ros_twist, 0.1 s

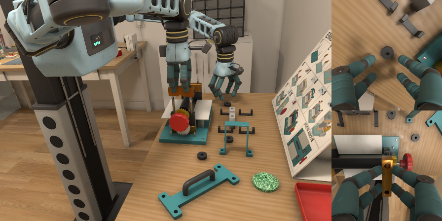R 393 -88 976, -1 -1 -100, 1 -100 1, 11, tips 19 -13 130, 19 15 130, -19 14 130, -19 -14 130. L 512 150 845, -1 -1 -100, -76 -65 1, 38, tips 18 27 131, 19 -27 131, -19 -27 131, -19 27 131. Base. Camera 546 -757 1257, -26 85 -46, 96 24 -10

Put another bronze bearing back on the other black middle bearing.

right_twist: {linear: {x: -0.003, y: -0.002, z: -0.052}, angular: {x: 0.00, y: 0.00, z: 0.00}}
right_gripper: {position: 0.001}
right_thumb: {thumb_x: 0.000, thumb_y: 0.000, thumb_z: 0.000}
right_index: {index_x: 0.000, index_y: 0.000, index_z: 0.000}
right_middle: {middle_x: 0.000, middle_y: -0.011, middle_z: -0.010}
right_ring: {ring_x: 0.000, ring_y: 0.010, ring_z: 0.000}
left_twist: {linear: {x: 0.000, y: 0.000, z: 0.000}, angular: {x: 0.00, y: 0.00, z: 0.00}}
left_gripper: {position: 0.038}
left_thumb: {thumb_x: 0.000, thumb_y: 0.000, thumb_z: 0.000}
left_index: {index_x: 0.000, index_y: 0.000, index_z: 0.000}
left_middle: {middle_x: 0.000, middle_y: 0.000, middle_z: 0.000}
left_ring: {ring_x: 0.000, ring_y: 0.000, ring_z: 0.000}
cmd_vel: {linear: {x: 0.000, y: 0.000}, angular: {z: 0.00}}
